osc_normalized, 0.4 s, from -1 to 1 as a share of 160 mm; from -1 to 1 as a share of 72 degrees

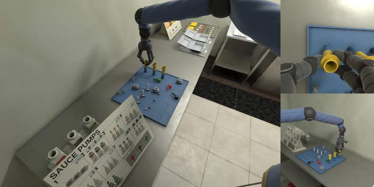R 914 -638 104, -6 0 -100, -100 -1 6, 13, tips 0 -18 176, 15 19 178, -15 17 178. Base. Camera 479 161 729, 35 -58 -74, -85 -52 1

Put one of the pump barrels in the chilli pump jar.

[0.001, -0.004, 0.092, 0.000, 0.000, 0.000, 1.00, 0.000, 0.007, 0.000, 0.000, 0.000, 0.000, 0.000, 0.000, 0.000, 0.000, 0.000, 0.000]
